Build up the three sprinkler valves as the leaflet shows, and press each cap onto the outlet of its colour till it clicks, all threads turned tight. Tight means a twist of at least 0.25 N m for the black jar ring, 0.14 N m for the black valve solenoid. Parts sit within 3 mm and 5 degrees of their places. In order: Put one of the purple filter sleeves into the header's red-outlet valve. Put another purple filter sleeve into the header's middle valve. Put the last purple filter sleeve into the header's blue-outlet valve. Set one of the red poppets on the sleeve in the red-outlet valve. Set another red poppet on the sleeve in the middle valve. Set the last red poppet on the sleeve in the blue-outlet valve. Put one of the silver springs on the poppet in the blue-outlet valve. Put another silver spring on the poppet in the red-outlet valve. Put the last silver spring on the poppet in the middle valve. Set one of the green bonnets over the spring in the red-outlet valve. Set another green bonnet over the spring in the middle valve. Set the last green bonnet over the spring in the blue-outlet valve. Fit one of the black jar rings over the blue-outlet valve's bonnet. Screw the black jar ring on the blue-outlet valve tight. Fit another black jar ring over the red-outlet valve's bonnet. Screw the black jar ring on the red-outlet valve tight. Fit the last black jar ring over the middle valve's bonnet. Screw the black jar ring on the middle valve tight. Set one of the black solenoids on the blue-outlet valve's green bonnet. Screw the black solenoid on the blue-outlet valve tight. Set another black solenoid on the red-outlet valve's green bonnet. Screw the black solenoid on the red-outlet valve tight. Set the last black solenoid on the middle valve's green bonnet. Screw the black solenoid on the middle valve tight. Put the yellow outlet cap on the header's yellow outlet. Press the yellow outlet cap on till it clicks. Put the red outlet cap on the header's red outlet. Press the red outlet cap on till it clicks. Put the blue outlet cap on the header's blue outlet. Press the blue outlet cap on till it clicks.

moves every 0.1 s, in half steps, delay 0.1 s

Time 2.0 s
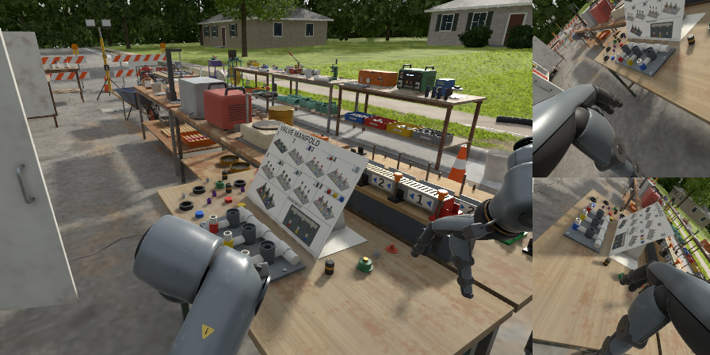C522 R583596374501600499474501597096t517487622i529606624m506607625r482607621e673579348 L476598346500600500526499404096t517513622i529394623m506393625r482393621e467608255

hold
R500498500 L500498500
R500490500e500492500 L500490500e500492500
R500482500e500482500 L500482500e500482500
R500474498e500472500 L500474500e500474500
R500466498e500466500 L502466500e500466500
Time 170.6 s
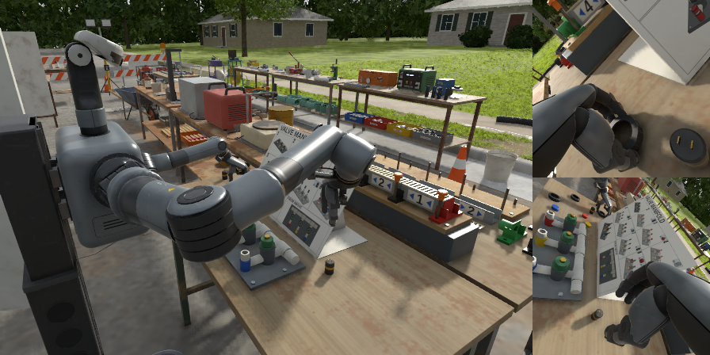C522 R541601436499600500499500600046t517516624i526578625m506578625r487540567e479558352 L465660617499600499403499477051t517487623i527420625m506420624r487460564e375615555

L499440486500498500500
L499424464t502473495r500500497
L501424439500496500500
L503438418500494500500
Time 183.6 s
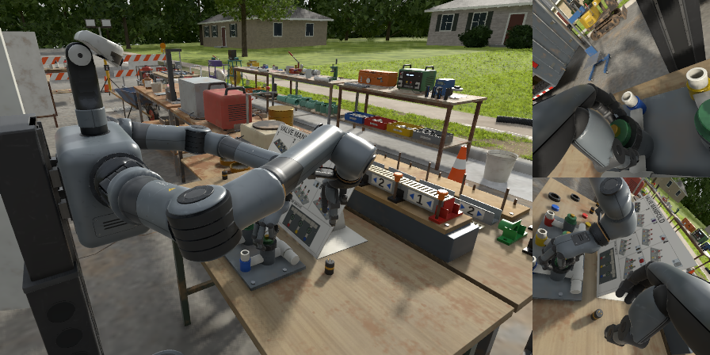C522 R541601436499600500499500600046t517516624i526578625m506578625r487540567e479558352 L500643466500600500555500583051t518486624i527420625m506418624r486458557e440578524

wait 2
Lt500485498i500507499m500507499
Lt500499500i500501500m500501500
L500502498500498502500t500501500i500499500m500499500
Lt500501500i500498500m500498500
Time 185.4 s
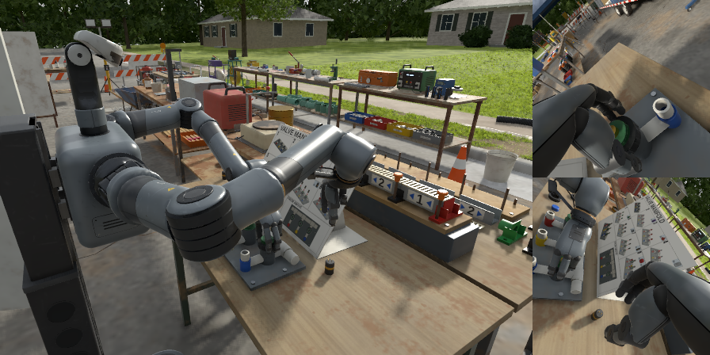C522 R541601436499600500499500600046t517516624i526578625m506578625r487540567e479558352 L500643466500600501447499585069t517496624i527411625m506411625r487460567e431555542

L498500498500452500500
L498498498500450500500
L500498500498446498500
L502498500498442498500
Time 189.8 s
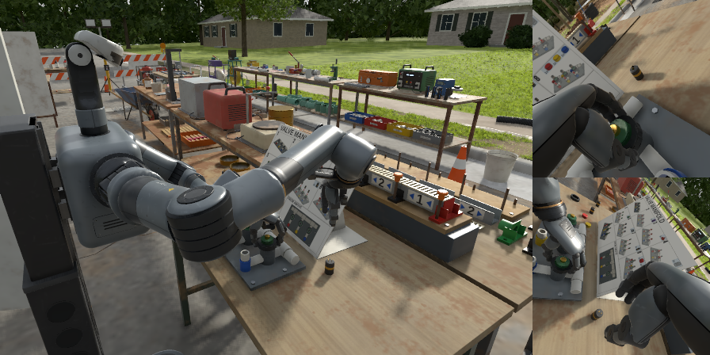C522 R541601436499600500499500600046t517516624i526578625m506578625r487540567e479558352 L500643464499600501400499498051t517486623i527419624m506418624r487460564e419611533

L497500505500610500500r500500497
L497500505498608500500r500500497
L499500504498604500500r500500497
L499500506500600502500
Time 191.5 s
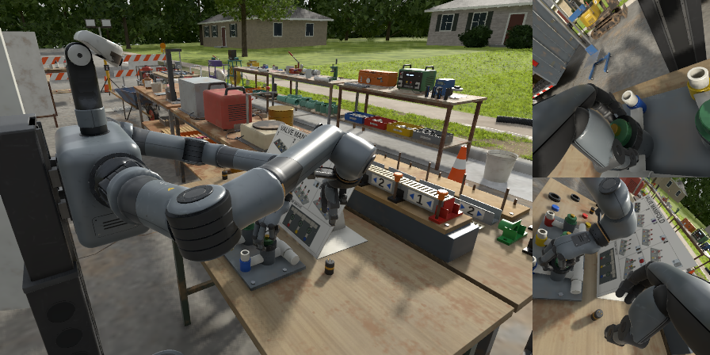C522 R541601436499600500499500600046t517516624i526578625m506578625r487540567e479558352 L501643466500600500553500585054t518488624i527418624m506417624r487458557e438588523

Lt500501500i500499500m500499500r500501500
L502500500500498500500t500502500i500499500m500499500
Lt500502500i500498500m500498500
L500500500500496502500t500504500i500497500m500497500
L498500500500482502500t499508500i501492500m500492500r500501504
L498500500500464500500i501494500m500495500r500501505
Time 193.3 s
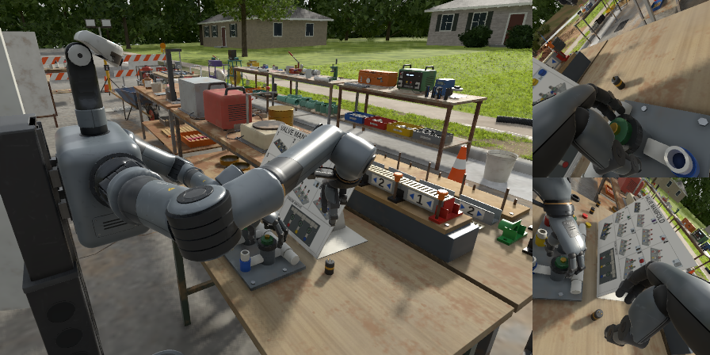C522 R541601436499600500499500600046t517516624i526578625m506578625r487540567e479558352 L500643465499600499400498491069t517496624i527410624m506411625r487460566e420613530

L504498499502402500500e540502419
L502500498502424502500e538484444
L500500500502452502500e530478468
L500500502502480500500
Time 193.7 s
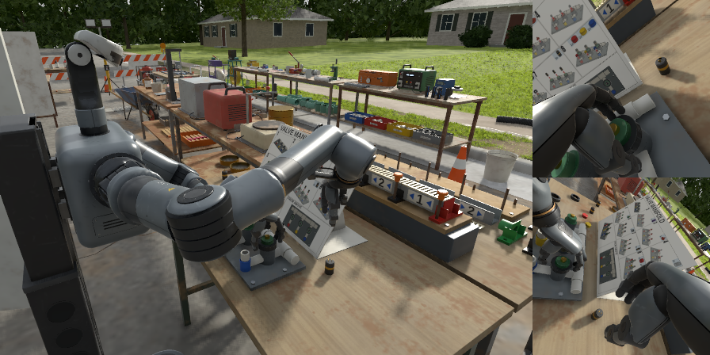C522 R541601435499600500499500600046t517516624i526578625m506578625r487540567e479558352 L501643464499600499426499433069t517496624i527410624m506411625r487460566e428611518

hold
hold
hold
L500500500500498500500t500495500i499506500m500505500e505492503
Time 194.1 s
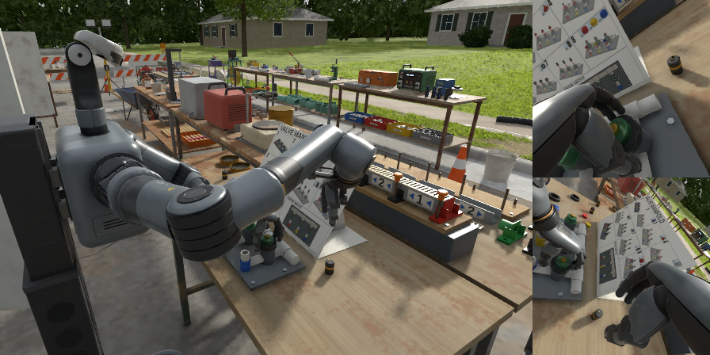C522 R541601436499600500499500600046t517516624i526578625m506578625r487540567e479558352 L501643464500600500430499429069t517496624i527410624m506411625r487460566e428611517

Le507488505
Li499506500m500505500
Lt500496500i499505500m500505500e507486507
L498498498500502500500t500496500i499505500m500505500
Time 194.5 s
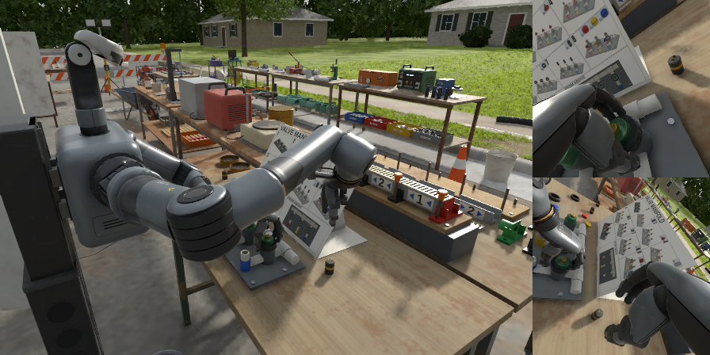C522 R541601436499600500499500600046t517516624i526578625m506578625r487540567e479558352 L501643464499600500430499428059t517492624i527417625m506415625r487460566e429608519

Lt500496500i500501500m500499500e508486509
Lt500496500m500499500
L498498498500506500500t500496500
L498498500500524500500t500496500i500504500m500504499
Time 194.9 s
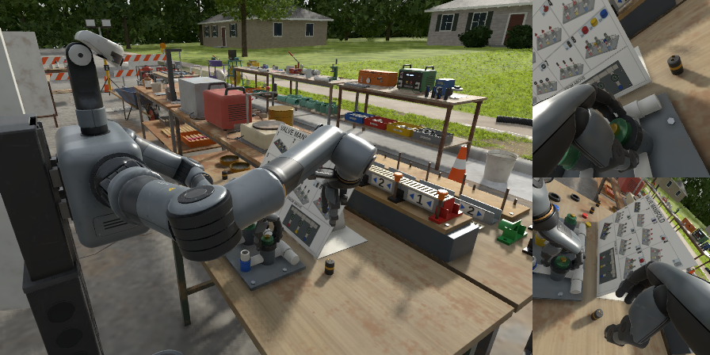C522 R541601436499600500499500600046t517516624i526578625m506578625r487540567e479558352 L501643464499600500429499429055t517488624i527417625m506415625r487460566e430607520

L498500500500546500500t501487498i499509499m500510498r500499498
L498500500500574500500t501478496i499514499m500514497r500500497e479478571
L496500501500598500500t501476495i499514498m500514497
L496500501498608500500t502474495i499515498m500515497r500500497
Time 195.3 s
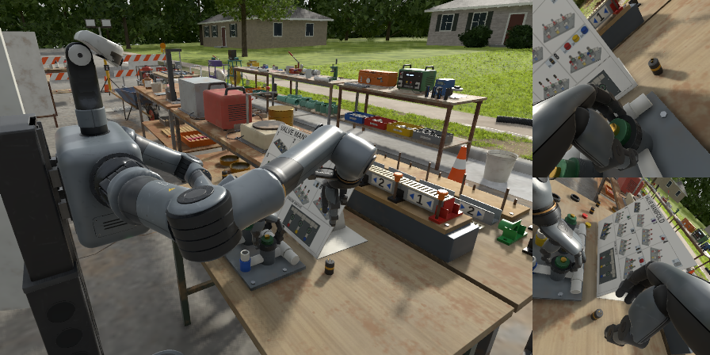C522 R541601436499600500499500600046t517516624i526578625m506578625r487540567e479558352 L500643464499600501406499467051t517486623i527419624m506417624r487460564e426602534

L496500503498608500500r500500497e468458575
L496500503498610500500r500500497
L496500503500608500500r500500497
L496500503500598502500
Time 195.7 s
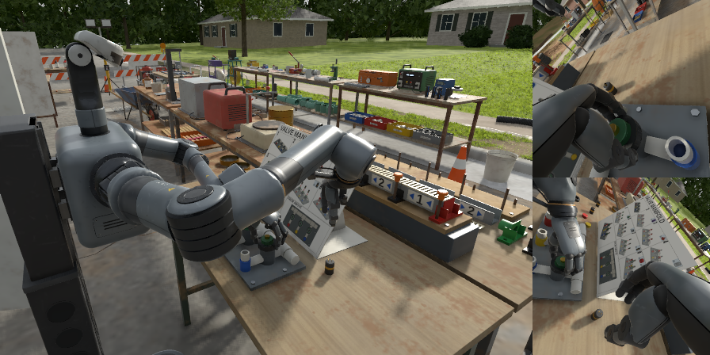C522 R541601436499600500499500600046t517516624i526578625m506578625r487540567e479558352 L500643465499600501412499547051t516485623i527419624m506417624r487460561e421592547

L498500502498592502500r500499497
L499500504498588502500
L499500504500586500500
L500500502500588500500r500499499
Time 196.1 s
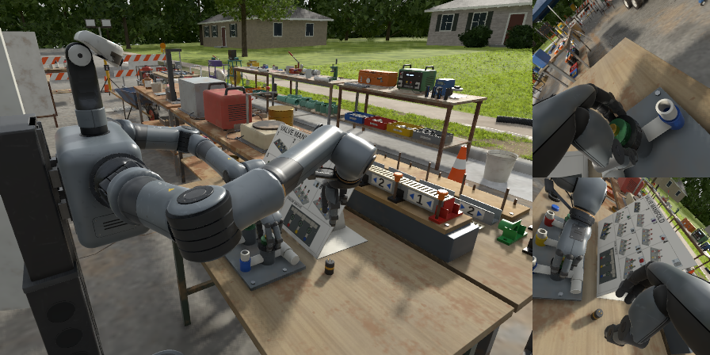C522 R541601435499600500499500600046t517516624i526578625m506578625r487540567e479558352 L500643466500600501463499593051t516485623i527419624m506417624r487459558e427584545

L500500502500598502500
L502500502500602502500
L502500500498586500500e548484420
L500500500498562500500
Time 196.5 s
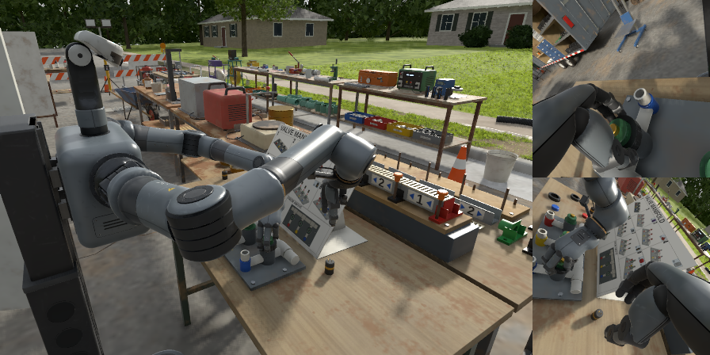C522 R541601436499600500499500600046t517516624i526578625m506578625r487540567e479558352 L500644466500600501525499597051t517486624i527419624m506418624r487458557e435585533

L500500500500532500500
L500500498502510500500
hold
hold
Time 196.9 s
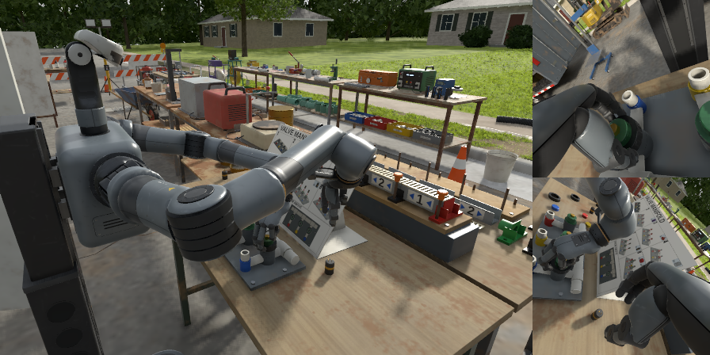C522 R541601436499600500499500600046t517516624i526578625m506578625r487540567e479558352 L500644466500600500552500585051t517486624i527420624m506418624r487458557e439582524

L500500500t501480497i499510499m500510498r500499499
Lt500493500i500503500m500503500r500499500
Lt500501500i500499500m500499500r500501500
L500500500500498500500t500501500i500499500m500499500r500501501
Lt500501500i500498500m500498500
L500500500500496500500t500502500i500498500m500498500
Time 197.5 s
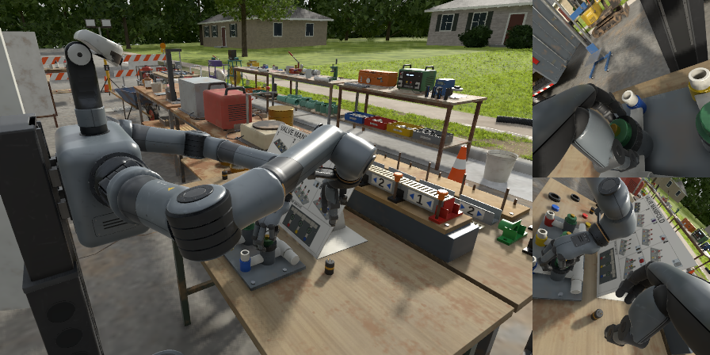C522 R541601436499600500499500600046t517516624i526578625m506578625r487540567e479558352 L500644466500600501551500586055t517489624i527418624m506417625r487458557e439582524

L498500500500478500500t500506500i501494500m500494500r500500501
L498500500500454500500t500509500i501493500m500493500r500501505
L496500501500426498500t500506500i500495500m500496500r500502506e462500577
L496500501500404498500t500502500r500501506
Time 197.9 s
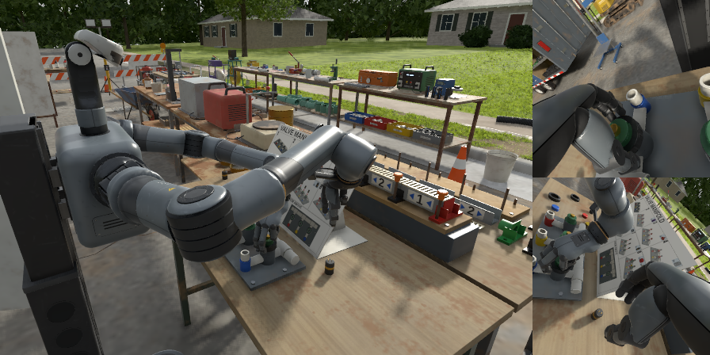C522 R541601435499600500499500600046t517516624i526578625m506578625r487540567e479558352 L500644466500600501528499596068t517495624i527412624m506411625r487459560e434583534

L496498501500404498500r500500505
L497498496498414498500
L497500494498420500500r500500502
L497500496498420500500e475502527
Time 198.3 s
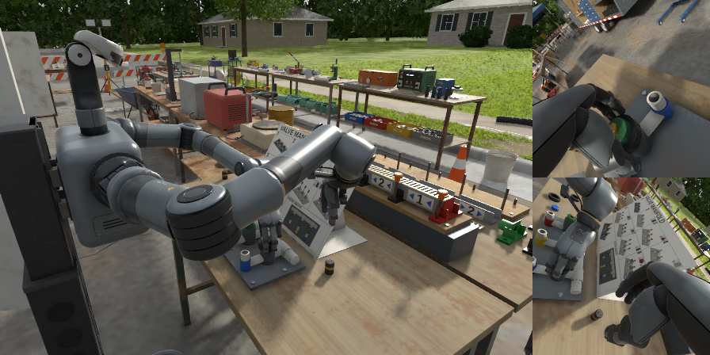C522 R541601436499600500499500600046t517516624i526578625m506578625r487540567e479558352 L500644466500600501460499592069t517496624i527411624m506410625r487460566e426580547

L500500498500420498500
L499500496500414498500
L501498496500404498500
L504500497500396498500
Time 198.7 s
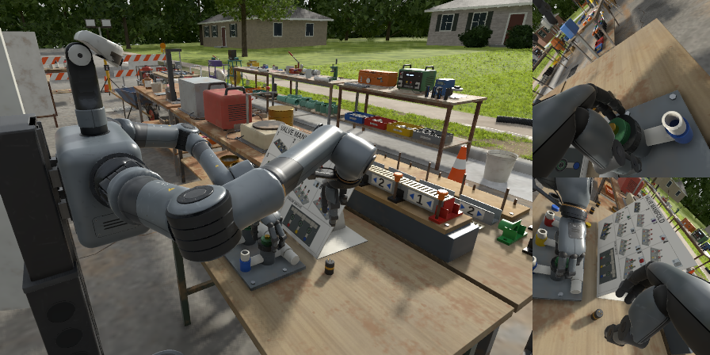C522 R541601436499600500499500600046t517516624i526578625m506578625r487540567e479558352 L499643465499600501414499550069t517496624i527411624m506410625r487460566e423588547

L506500497500390500500
L506500497500390500500
L504500499502390500500
L502500500502402502500e539518417
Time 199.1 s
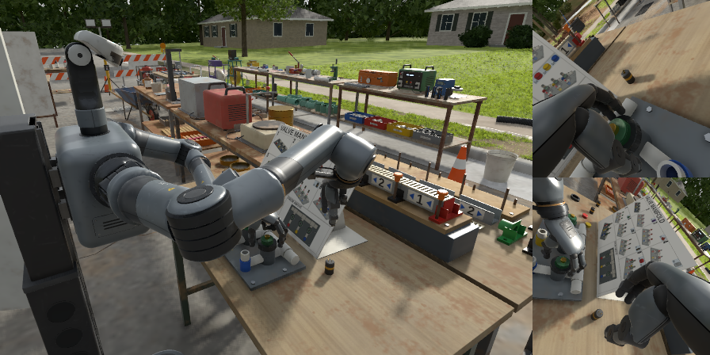C522 R541601436499600500499500600046t517516624i526578625m506578625r487540567e479558352 L500643464500600499404499471069t517496624i527411624m506410625r487460566e429599533

L500500498502424502500e537486440
L500500500502452502500e528478464
hold
hold
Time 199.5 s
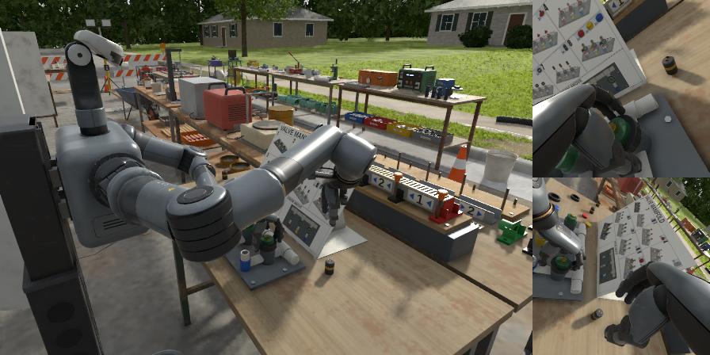C522 R541601435499600500499500600046t517516624i526578625m506578625r487540567e479558352 L501643464500600500429500430069t517496624i527411624m506410625r487460566e434597524

hold
hold
L500500500500498500500t500498500i500504500m500503500e504492499
Lt500496500i499506500m500505500e506486501
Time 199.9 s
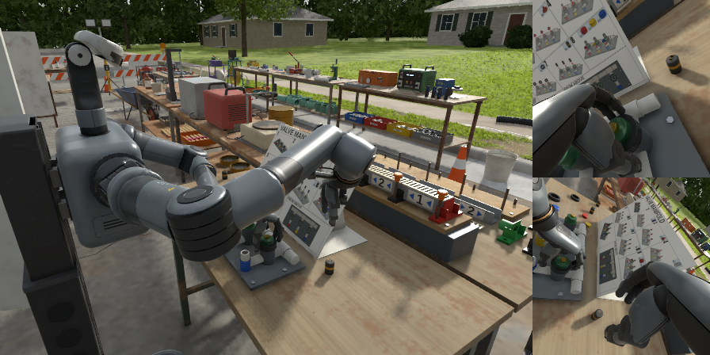C522 R541601436499600500499500600046t517516624i526578625m506578625r487540567e479558352 L500643464499600500429499429069t517496624i527411624m506410625r487460566e434596524

L502500502t500496500m500505500
Lt500496500i499506500m500505500
Lt500496500i499505500m500505500
Lt500496500i500501500m500501500
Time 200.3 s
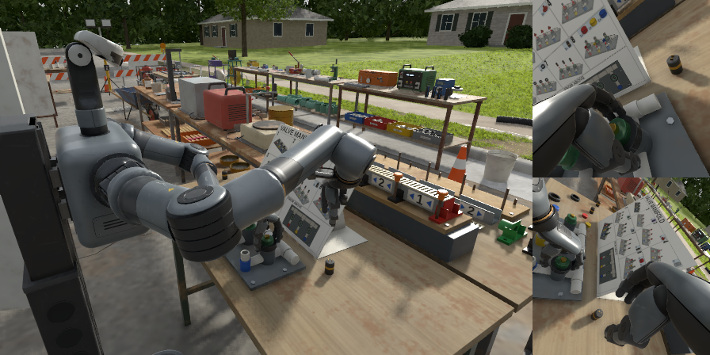C522 R541601436499600500499500600046t517516624i526578625m506578625r487540567e479558352 L501643464499600500430500429059t517492624i527417625m506416625r487460566e435595524

L498500500500502500500t500496500m500499500
L498498498500506500500t500496500i500499500
L496498499500524500500t500496500
L496500499500546500500i500503500m500503500
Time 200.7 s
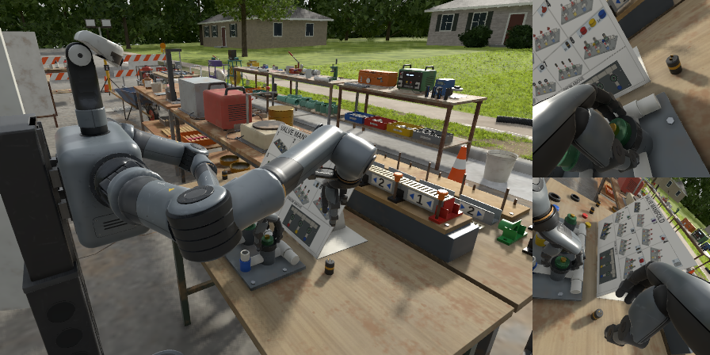C522 R541601436499600500499500600046t517516624i526578625m506578625r487540567e479558352 L501643464499600500427500432055t517488624i527417625m506415625r487460566e434594526

L496500501500574500500t500488499i499509500m500509499r500500498e476472566
L496500503500598500500t501479496i499514498m500514497r500500497
L496502503498608500500t501476495i499515498m500514497e462458579
L496500503498610500500t501474495i499515498m500515497r500500497
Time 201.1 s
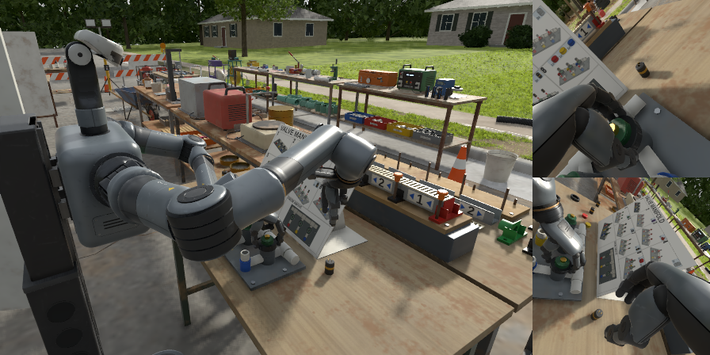C522 R541601436499600500499500600046t517516624i526578625m506578625r487540567e479558352 L500644465499600501401499487051t517485624i527419624m506417624r487460564e428587542

L496500503498606500500r500500497
L496502503500600500500e489442529
L496502503500588500500r500500497
L499502504498578502500
